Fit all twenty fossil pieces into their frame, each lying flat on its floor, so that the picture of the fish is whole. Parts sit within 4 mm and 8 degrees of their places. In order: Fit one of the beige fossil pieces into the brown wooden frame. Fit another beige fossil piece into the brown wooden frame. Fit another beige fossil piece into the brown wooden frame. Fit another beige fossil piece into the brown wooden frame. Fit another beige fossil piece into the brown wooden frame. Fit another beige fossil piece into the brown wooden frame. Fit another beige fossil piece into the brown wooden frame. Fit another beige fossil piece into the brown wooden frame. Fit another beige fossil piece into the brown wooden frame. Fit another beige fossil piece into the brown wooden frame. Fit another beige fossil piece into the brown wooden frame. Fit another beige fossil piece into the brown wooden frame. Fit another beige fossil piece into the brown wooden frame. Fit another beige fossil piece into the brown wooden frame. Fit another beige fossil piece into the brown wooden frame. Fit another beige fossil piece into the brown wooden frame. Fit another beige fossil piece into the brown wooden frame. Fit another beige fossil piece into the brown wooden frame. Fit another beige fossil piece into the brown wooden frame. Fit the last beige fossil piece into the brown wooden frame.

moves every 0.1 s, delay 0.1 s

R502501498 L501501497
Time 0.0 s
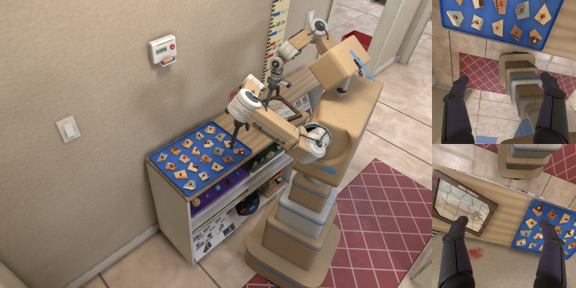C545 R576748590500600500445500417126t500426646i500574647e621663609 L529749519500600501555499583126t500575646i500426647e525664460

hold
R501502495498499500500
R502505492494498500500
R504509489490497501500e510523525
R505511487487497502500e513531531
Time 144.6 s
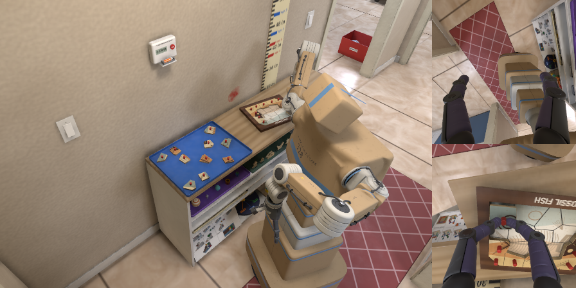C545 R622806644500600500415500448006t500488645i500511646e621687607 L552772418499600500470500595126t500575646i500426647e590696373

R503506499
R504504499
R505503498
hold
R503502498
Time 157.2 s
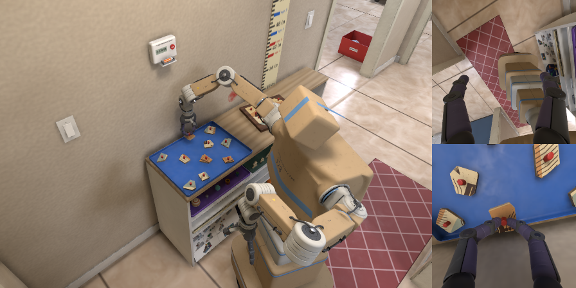C545 R466798581500600500410500457006t500488646i500511646e519700570 L529772398499600500469500595126t500575646i500426647e564696352

B480492500
hold
hold
hold
hold
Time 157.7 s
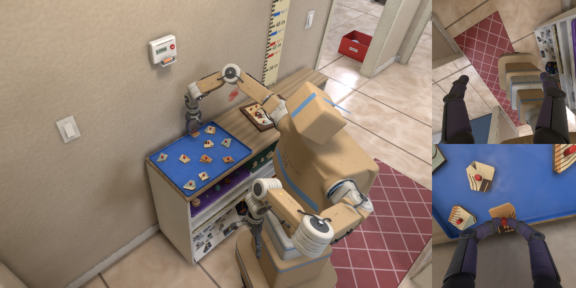C545 R470798585501600500410501457006t500488646i500511646e526700576 L534773402500600500469500595126t500575646i500426647e572696358

R507500500
hold
hold
hold
hold
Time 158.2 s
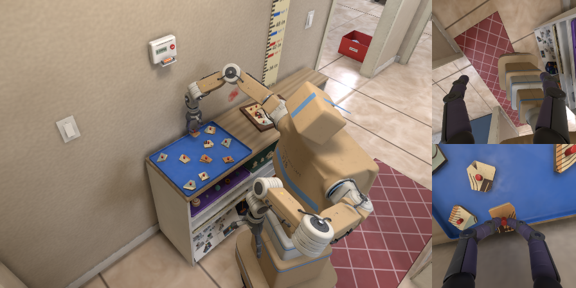C545 R471799585500600500410500457006t500488646i500511646e526700576 L534772403499600500469500595126t500575646i500426647e572696358

hold
R507500500500499500500
R510500501500497500500
R515500505500492500500
R521500508500487500500
R526500511500483500500
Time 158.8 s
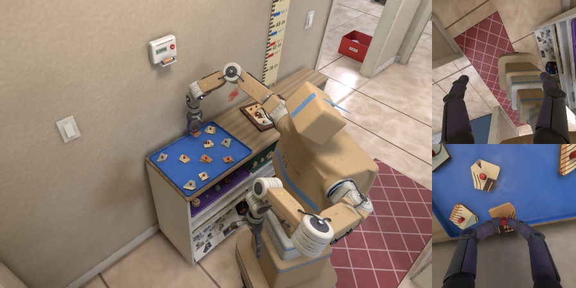C545 R473799586500600500412500452006t500488646i500511646e528700578 L534772403499600500469500595126t500575646i500426647e572696358

R528500512500482500500
R528499513500481500500 L503501499
R528499513500481499500
R529499513500481499500
R528498512500481500500
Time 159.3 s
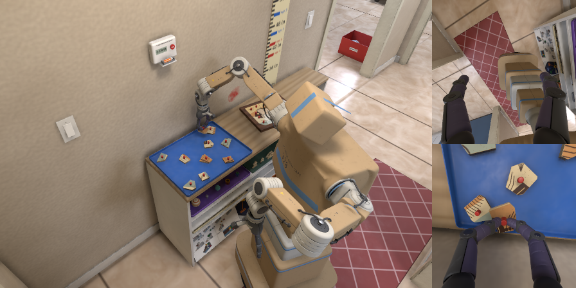C545 R485799593500600500433500426006t500488646i500511646e537697586 L534772403499600500469500595126t500575646i500426647e572696358

R528498513501481500500
R528498513501480500500e501500501
R528499513500480499500
R528499513500480499500
R528499513501480499500
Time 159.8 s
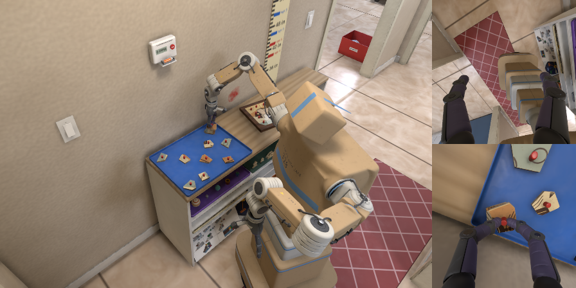C545 R497799600500600500463500407006t500488646i500511646e547693590 L534772403499600500469500595126t500575646i500426647e572696358

R527498512501480500500
R527499512500480500500
R527499513500480500500
R527499513501480500500
R526499513501480500500
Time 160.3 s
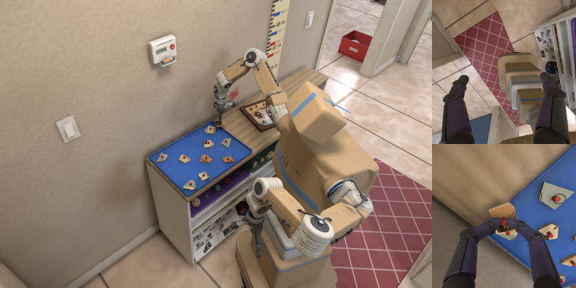C545 R510799608500600500498500400006t500488646i500511646e555688592 L534772403499600500469500595126t500575646i500426647e572696358

R525500513500480500500
R526500513500480499500
R526500513500479500500
R526499513500480500500
R526499513501480500500
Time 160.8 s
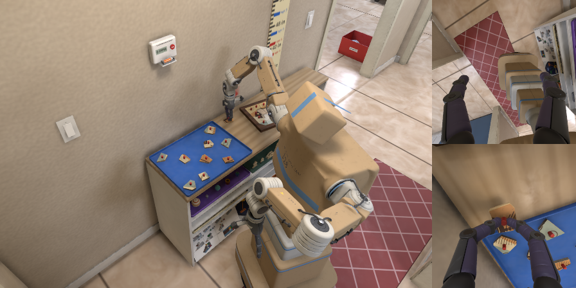C545 R522799615500600500533500406006t500488646i500511646e560684591 L534772403499600500469500595126t500575646i500426647e572696358

R527500513501480500500
R526500513500480500500
R526500514500479500500
R525500513501480500500
R526500513501480500500
